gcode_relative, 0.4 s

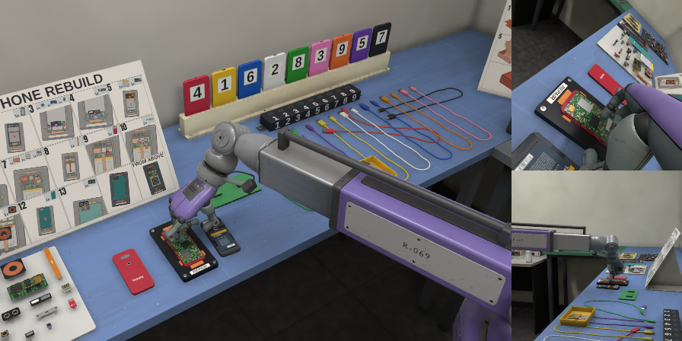R 672 -179 25, -2 -3 -100, 65 76 -4, 24, tips 16 18 107, 16 78 105, 7 36 87, -9 31 79, -18 32 70. Base. Camera 363 553 851, 18 -75 -63, -96 -26 3

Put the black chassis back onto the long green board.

G91 G1 X-29.4 Y-22.2 Z11.8 A0.6 B-0.2 C-3.0 S25.5
